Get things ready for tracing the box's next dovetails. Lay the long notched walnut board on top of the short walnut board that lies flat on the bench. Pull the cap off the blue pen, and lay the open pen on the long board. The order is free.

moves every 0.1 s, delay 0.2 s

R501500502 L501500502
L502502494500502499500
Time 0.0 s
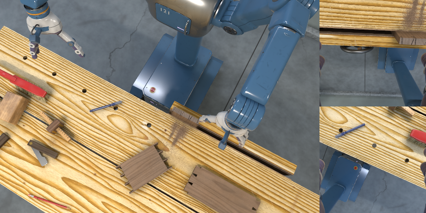C574 R417686347501595468400502503126t500425646i512574647m488574647e459632441 L550708290500600500413500549126t500575645i512426647m488426647e588639367

L503508482499507498500
L502512477498512497500
L502512478498515496500
L502510482497517495500
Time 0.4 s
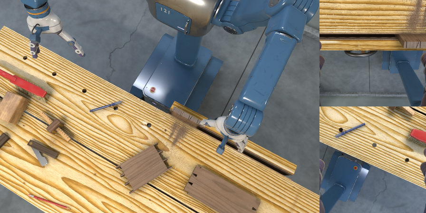C574 R417686347501595468400502503126t500425646i512574647m488574647e459633441 L550711284502600499418503557126t500575645i512426647m488426647e584641362

L502508485497517495500
L502508485498518495500
R502499503 L503509484499518494500
L503510484499517494500
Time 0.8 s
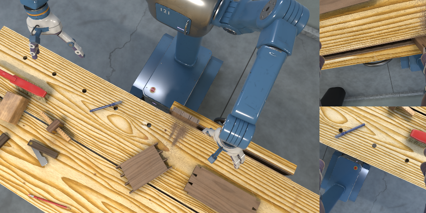C574 R417686347501595468400502503126t500425646i512574647m488574647e459633441 L550715275509599495436510576126t500575645i512426647m488426647e579644357

L502510484499517494500
L502510485499517494500
L503509485499517494500
L503509486499517494500
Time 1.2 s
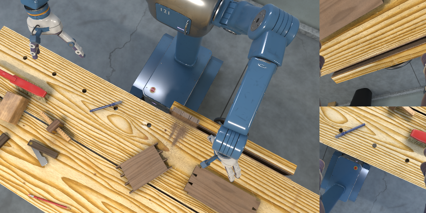C574 R417686347501595468400502503126t500425646i512574647m488574647e459632441 L551720267516598491459515590126t500575645i512426647m488426647e574648352

L503510486500517493500
L503511485500517493500
L503511485501517493500
L504511486501517493500
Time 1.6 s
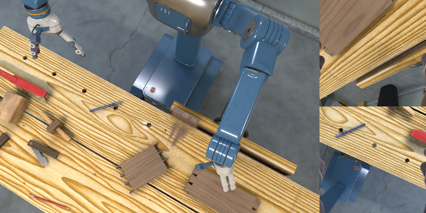C574 R417686347501595468400502503126t500425646i512574647m488574647e459632442 L552724260522597487484517597126t500575645i512426647m488426647e570652347

L504511487501516493500
L504511487501516492500
L504512487502517492500
L504513487502517492500
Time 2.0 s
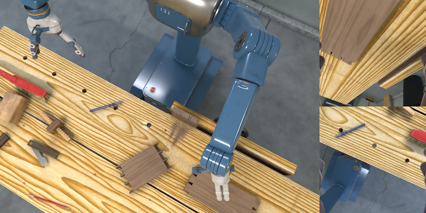C574 R417686347501595468400502503126t500425646i512574647m488574647e459632442 L553729253529594483510515598126t500575645i512426647m488426647e566657342

L504513488502516492500
L505514488502515492500
L506517487503516491500
L507523488503513493500
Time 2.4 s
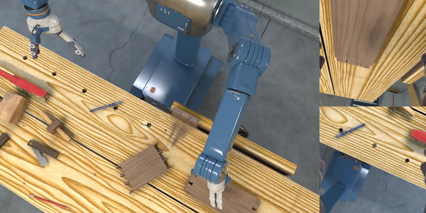C574 R417686347501595468400502503126t500425646i512574647m488574647e459632442 L554735246535591479535508593126t500575645i512426647m488426647e562664337

L508529489503508495500
L510528492501504497500
L509524497
L508515502500500500500
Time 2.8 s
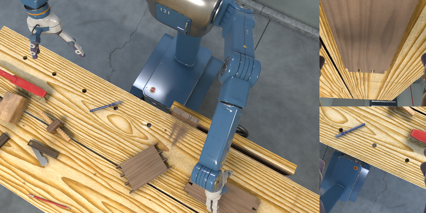C574 R417686347501595468400502503126t500425646i512574647m488574647e459632442 L556746239539589478548500588126t500575645i512426647m488426647e559674332

hold
hold
hold
hold
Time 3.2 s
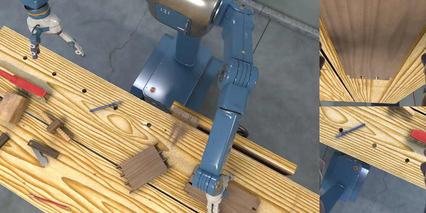C574 R417686347501595468400502503126t500425646i512574647m488574647e459632442 L557749237538589477548502588126t500575645i512426647m488426647e559677330

hold
R501499502
L504504511
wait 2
L504504510
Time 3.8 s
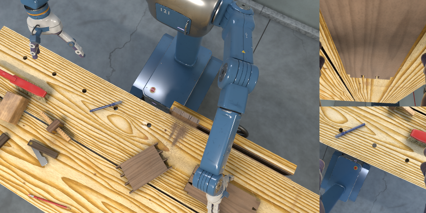C574 R417686347501595468400502503126t500425646i512574647m488574647e459632441 L557748237538589477548502588126t500575645i512426647m488426647e559676331

L505505509501500499500
L505508509
L505509508501500499500
L505509508501501499500
L504510508
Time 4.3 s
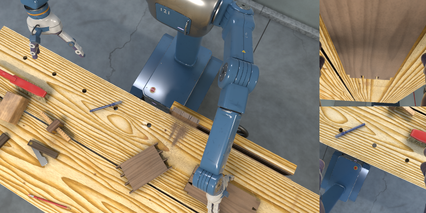C574 R417686347501595468400502503126t500425646i512574647m488574647e459632441 L557750237539589476549502587126t500575645i512426647m488426647e559677330

L504510509501500499500
L504510510
L504509509
L504509509
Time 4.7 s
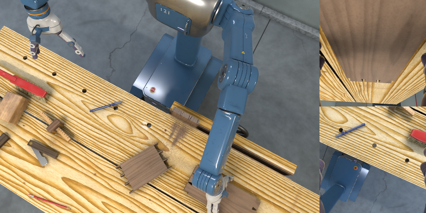C574 R417686347501595468400502503126t500425646i512574647m488574647e459632441 L557752237539589476549502587126t500575645i512426647m488426647e559677330

L504509509
L504509509
L504509509
L504509509
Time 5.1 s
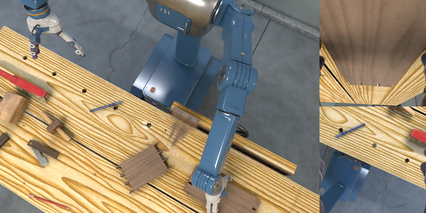C574 R417686347501595468400502503126t500425646i512574647m488574647e459632441 L557754236539589476549502587126t500575645i512426647m488426647e559679329

L504510510
R501500502 L504503509
hold
L504504510
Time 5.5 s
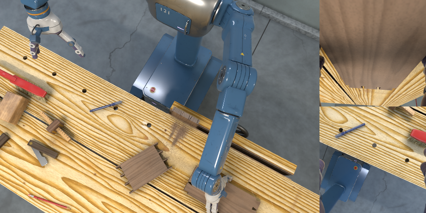C574 R417686347501595468400502503126t500425646i512574647m488574647e459632441 L557755236539589475549503587126t500575645i512426646m488426647e559679329

hold
hold
hold
Lt500499500i500501500m500501500
